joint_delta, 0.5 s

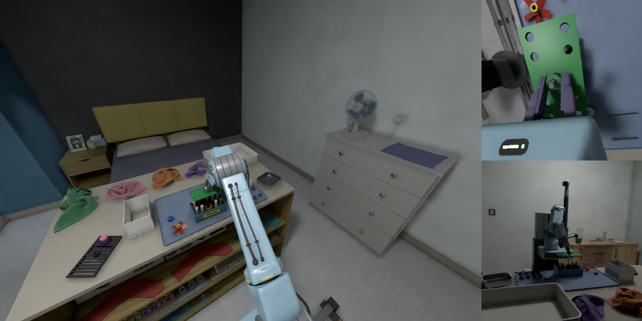R joints 7 53 -12 64 13 91 35, 697 -50 170, 1 50 -87, 100 -2 0, 21. Torso joints 517. Base. Camera 18 138 729, 74 -44 -50, -51 -86 0

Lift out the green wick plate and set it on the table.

R478448496474457574530490 B500500500
